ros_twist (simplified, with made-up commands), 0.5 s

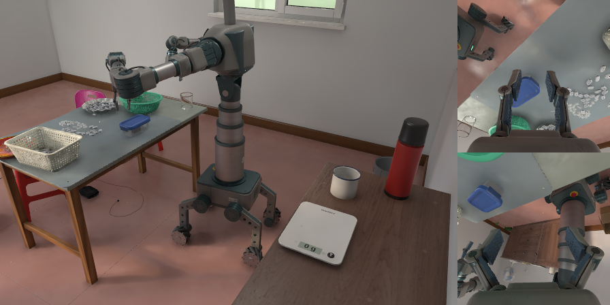R 431 -161 860, -21 51 -84, -67 -70 -25, 96. L 423 310 861, 0 1 -100, 78 62 0, 40. Base. Camera -619 1601 1480, 32 -82 -47, -93 -37 2

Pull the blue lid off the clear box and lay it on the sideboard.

right_twist: {linear: {x: 0.018, y: 0.197, z: -0.191}, angular: {x: 0.58, y: 0.46, z: -0.80}}
right_gripper: {position: 0.096}
left_twist: {linear: {x: 0.039, y: -0.227, z: -0.110}, angular: {x: 0.00, y: -0.02, z: -1.10}}
left_gripper: {position: 0.040}
cmd_vel: {linear: {x: 0.000, y: 0.000}, angular: {z: 0.000}}
